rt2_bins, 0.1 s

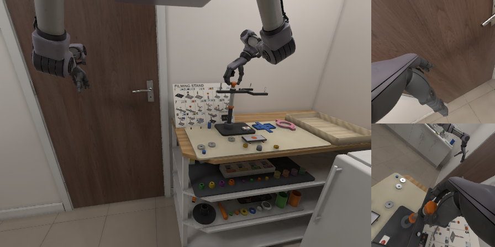R 450 -417 310, 0 0 -100, 0 100 0, 41, tips 15 18 125, 23 75 126, 5 74 125, -11 40 66, -27 38 60. L 592 424 272, 0 0 -100, -100 0 0, 96, tips 15 12 123, 26 -105 124, 5 -106 125, -16 -106 122, -40 -102 103. Base. Camera -480 37 471, 91 -17 -38, -19 -98 1

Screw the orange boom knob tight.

0 128 128 128 128 128 128 158 128 131 128 128 124 128 128 125 128 128 128 128 128 128 128 128 128 128 128 128 128 0 128 128 128 128 128 128 128 128 128 128 128 128 128 128 128 128 128 128
